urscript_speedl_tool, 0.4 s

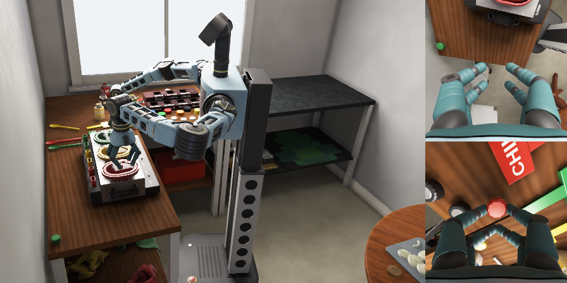R -459 985 1821, 0 100 0, -99 0 15, 24, tips 18 -19 129, 19 21 131, -19 4 125, -19 -5 125. L -273 735 1116, 1 100 0, 86 -1 51, 31, tips 18 23 131, 19 -24 131, -19 -23 131, -19 23 131. Base. Camera 1013, 3 49 87, 100 -6 0

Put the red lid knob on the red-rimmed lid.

speedl(in_tool([-0.001, -0.002, -0.184, -0.01, 0.00, -0.09]), a=5) # right
rq_move(235) # right
set_thumb([0.000, 0.000, 0.000]) # right
set_index([0.000, 0.000, 0.000]) # right
set_middle([0.000, 0.000, 0.000]) # right
set_ring([0.000, 0.000, 0.000]) # right
speedl(in_tool([0.000, 0.000, 0.000, 0.00, 0.00, 0.00]), a=5) # left
rq_move(184) # left
set_thumb([0.000, 0.000, 0.000]) # left
set_index([0.000, 0.000, 0.000]) # left
set_middle([0.000, 0.000, 0.000]) # left
set_ring([0.000, 0.000, 0.000]) # left
set_base([0.000, 0.000, 0.000])
